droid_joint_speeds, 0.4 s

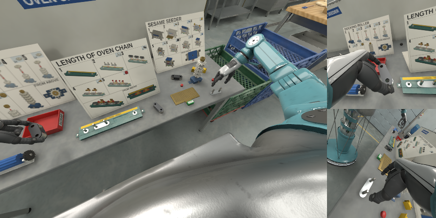R joints 43 61 -23 54 97 -98 -102, 425 -517 76, 0 0 -100, 12 99 0, 48, tips 15 3 125, 15 90 125, 6 44 74. L joints 45 93 -55 133 45 -45 94, 438 341 166, 19 -39 -90, -91 -43 0, 50, tips 15 -2 124, 15 -90 126, 6 -45 63. Torso joints 319. Base. Camera 128 -27 540, 49 -21 -85, -40 -92 0

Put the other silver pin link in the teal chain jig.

[-0.09, -0.07, -0.01, -0.09, -0.03, 0.09, -0.13, 0.56, -0.001, 0.012, 0.000, 0.000, -0.015, 0.000, 0.000, 0.000, 0.000, 0.00, 0.00, 0.00, 0.00, 0.00, 0.00, 0.00, 0.63, 0.000, 0.000, 0.000, 0.000, 0.000, 0.000, 0.000, 0.000, 0.000, 0.000, 0.000, 0.000, 0.000]
